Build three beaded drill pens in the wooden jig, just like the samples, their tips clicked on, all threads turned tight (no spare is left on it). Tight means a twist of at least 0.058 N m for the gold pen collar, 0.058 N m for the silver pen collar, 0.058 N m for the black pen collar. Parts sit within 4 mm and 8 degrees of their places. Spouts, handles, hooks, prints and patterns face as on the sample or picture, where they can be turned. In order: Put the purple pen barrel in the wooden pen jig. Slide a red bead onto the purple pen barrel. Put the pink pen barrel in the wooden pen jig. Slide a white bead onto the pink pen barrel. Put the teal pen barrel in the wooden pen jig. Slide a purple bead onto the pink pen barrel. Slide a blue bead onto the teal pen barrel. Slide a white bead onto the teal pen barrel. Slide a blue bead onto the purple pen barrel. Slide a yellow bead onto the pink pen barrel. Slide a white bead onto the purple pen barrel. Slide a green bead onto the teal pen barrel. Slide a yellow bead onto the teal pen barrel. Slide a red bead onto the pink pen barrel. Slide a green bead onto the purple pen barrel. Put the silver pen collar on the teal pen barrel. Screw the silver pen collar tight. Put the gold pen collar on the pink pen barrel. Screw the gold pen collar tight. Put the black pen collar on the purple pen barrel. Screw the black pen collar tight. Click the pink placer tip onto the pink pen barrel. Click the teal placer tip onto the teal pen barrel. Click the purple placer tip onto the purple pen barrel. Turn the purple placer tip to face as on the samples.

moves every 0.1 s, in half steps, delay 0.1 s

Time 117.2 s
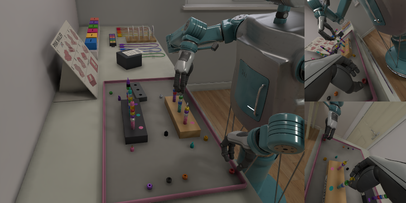C533 R534601430500600499449500414008t515535624i524558625m506559625e536586516 L566623361500600500541500409026t515474624i524432625m506433626e634553310

R500508500
R500504500
hold
hold
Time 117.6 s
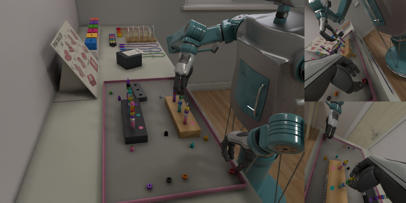C533 R534603430500600499449499414008t515535624i524558625m506559625e536586516 L566623361500600500541500409026t515474624i524432625m506433626e634553310

R500504500 L500512500
R500508500 L502524500
R500512500 L502534498
R500510500t501508498i499496499m500496498 L502534498
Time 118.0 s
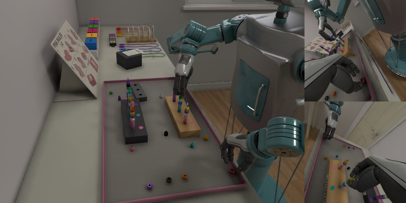C533 R534604430500600499449499414008t515535624i524558625m506559625e536587517 L566628361500600500541500409026t515474624i524432625m506433626e634555310

R500506500t500503499i500499499m500498499 L502528500
Rt500499500i500501500m500501500 L500518500
Rt500499500i500501500m500501500
Rt500499500i500502500m500502500 L500502500
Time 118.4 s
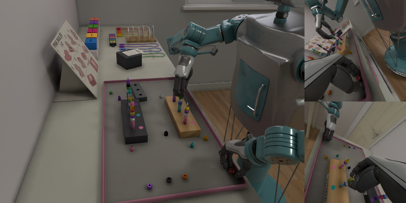C533 R534605430500600499449500414012t515533624i524559625m506560625e536588517 L566632361500600500541500409026t515474624i524432625m506433626e633558309

Rt500498500i500503500m500502500
Rt500494500i500506500m500506500 Lt500494500i500505500m500505500
Rt500494500i500506500m500507500
Rt500495500i500505500 Li500505500m500506500
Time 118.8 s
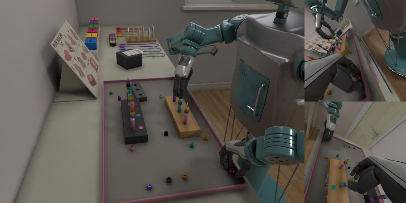C533 R534605430500600499449500414020t515529624i524564625m506564625e536588517 L566632361500600500541500409021t515471625i524435625m506435626e633558309

Lt500495500i500505500m500506500
Rm501501500 Lt500496500i500505500m500506500
Lt500495500i500505500m500505500
Lt500498499i500501500m500502499
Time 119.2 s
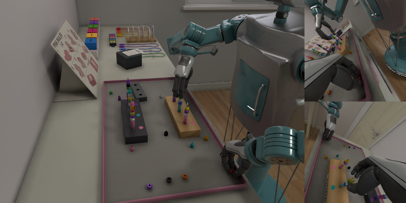C533 R534605430500600499449500414027t515526624i524568625m506568625e536588517 L566632361500600500541500409010t515466625i524441625m506441626e633558309

Lt501494498i499501499m500503498
Lt501491497i499502499m500504498
Lm500504498
R500494500 Li499504499m500505498
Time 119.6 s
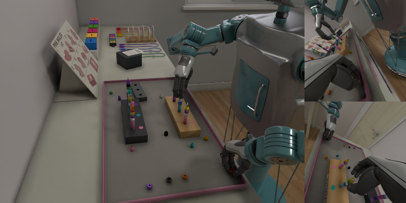C533 R534605430500600499449500414027t515526624i524568625m507568625e536588517 L566632361500600500541500409009t515465624i524441625m506441626e633558309

R500484502
R491470507
R477454514 Lt500492498
R454450529
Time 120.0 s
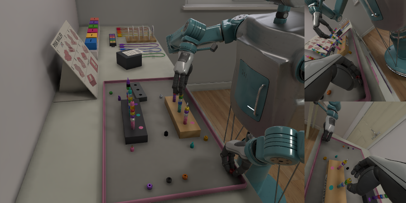C533 R532601431500600499449500414027t515526624i524568625m507568625e536586517 L566632361500600500541500409008t515465624i523442625m506442626e633558309

R430460543
R413478554 L498496502
R405496558 L497488506
R403510558 L492476513500498500500
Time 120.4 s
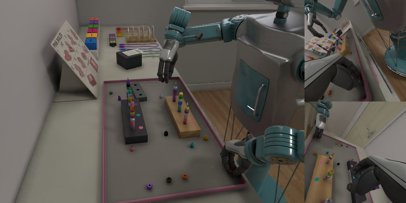C533 R517594440500600499449500414027t515526624i524568625m507568625e536581523 L566631361500600500541500409008t515465624i523442625m506442626e633558309

R405518558 L486464524500496500500
R405524558 L477454541500494500500
R407528559 L466446555500492500500e467596502
R407530557 L458444564500488500500
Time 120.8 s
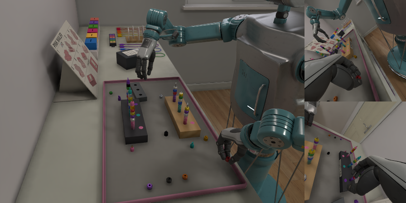C533 R497597452500600499449500414027t515526624i524568625m507568625e538581530 L563623368500600500544500410008t515465624i523442625m506442626e632563309

R407534557 L455442569500488500500
R407538555 L455444571500488500500
R409540555 L455444573500488500500
R411546554 L454446575500488500500
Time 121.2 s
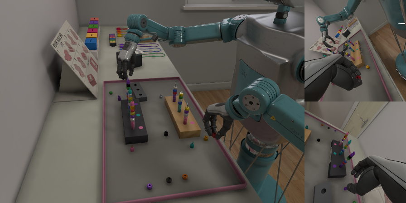C533 R475606466501600499449500414027t515526624i524568625m507568625e538582529 L552610384500600500553500415008t515465624i523442625m506442626e609588316

R416552550 L454448575502488500500
R427558544 L454452575502488500500
R444560533 L452454575500488500500
R464552520 L457464570500488500500
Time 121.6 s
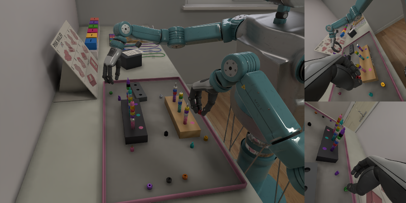C533 R460618475501600499449499414027t515526624i524568625m507568625e535581522 L542599400500600500560500420008t515465624i523442625m506442626e585590328

R482538509 L463478561502490502500
R494520501 L474494542502494502500
R500510500 L486506522
R500504500 L494510509
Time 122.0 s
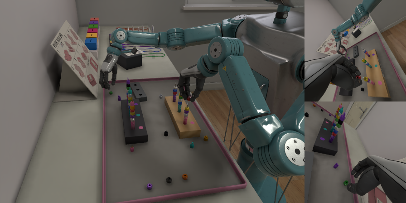C533 R458623476500600499449499414027t515526624i524568625m507568625e535582520 L536597409500600500564500423008t515465624i523442625m506442626e575589336

hold
Li500502499
L498500500
hold
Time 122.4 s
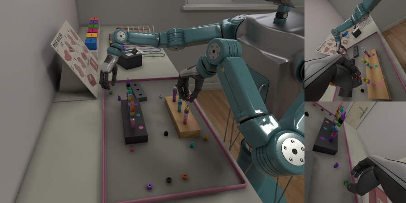C533 R458623476500600499449499414027t515526624i524568625m507568625e535582520 L536598410499600500563501423008t515465624i524442625m506442626e575590336

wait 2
L502502502
L505506505
L507508507
L505508505
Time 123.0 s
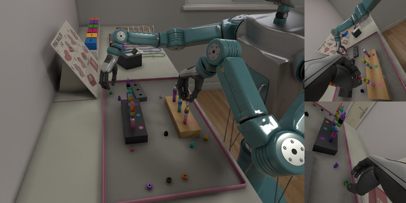C533 R458623476500600499449499414027t515526624i524568625m507568625e535582520 L536598410499600500563501423008t515465624i524441625m506442626e576590336

L502510502
L500510500
L500512500
L500512500
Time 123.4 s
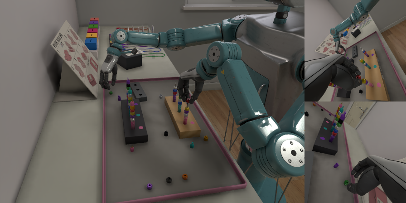C533 R458623476500600499449499414027t515526624i524568625m507568625e535582520 L537601411499600500563501423008t515465624i524441625m506442626e576592336

L500512500
L500508500
hold
L500502500
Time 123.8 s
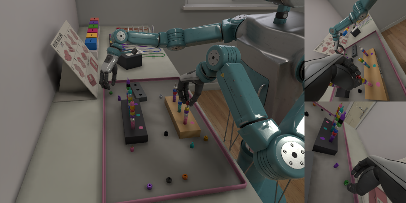C533 R458623476500600499449499414027t515526624i524568625m507568625e535582520 L537603411499600500563501423008t515465624i524441625m506442626e577592336

hold
hold
R500512500 L500504500
R502524500 L500508500
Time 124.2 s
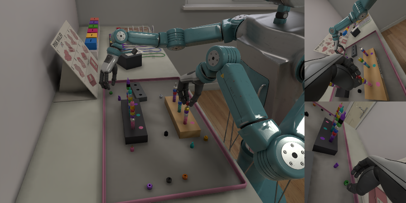C533 R458623476500600499449499414027t515526624i524568625m507568625e535582519 L537603411499600500563501423008t515465624i524441625m506442626e577593336

R502534500 L500510500
R500534500 L500508500t500494498m500504498
R500528500 L500506500t500498500i500501500m500501500
R500518498 Lt500501500i500499500m500499500
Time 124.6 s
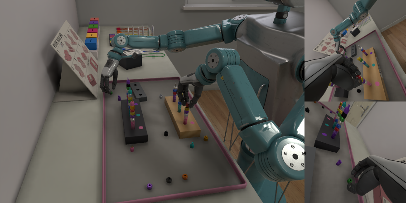C533 R458630476500600499449500414027t515526624i524568625m507568625e536585519 L537605411499600500563501423008t515465624i524441625m506441626e578594336

Lt500501500i500498500m500499500
Lt500502500i500498500m500498500
Lt500502500i500497500m500498500
Rt500505500i500496500m500495500 Lt500505500i500494500m500494500
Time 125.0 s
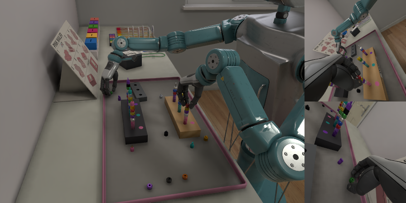C533 R458631476500600499449499414027t515526624i524568625m507568625e536586519 L537605411499600500563501423013t515467625i524439625m506439626e578594336

Lt500507499i500493500m500493499
Rt500505500i500496500m500495500 L500500500i500495500
Rt500504500i500496500m500495500 Lt500503500
Rt500504500i500496500m500495500
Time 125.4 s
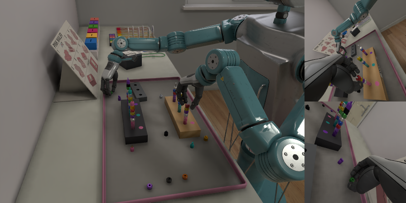C533 R458632476500600499449499414017t515531624i524563625m507563625e536586519 L537605411499600500563501423026t515473624i524432625m506432625e578594336

R500500500t500504500i500496500m500495500
Rt500499500i500496500m500499500
Rt500499500i500496500
Rt500504499i500500499m499497499
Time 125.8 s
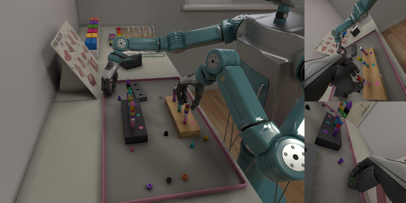C533 R458632476500600499449499414012t515532625i524558625m507559626e536586519 L537605411499600500563501423027t514474624i524432625m506432625e578594336

Rt501510497i499499499m499495498
Rt501510497
Ri499497499
Rt500507498m500495498 L500494500
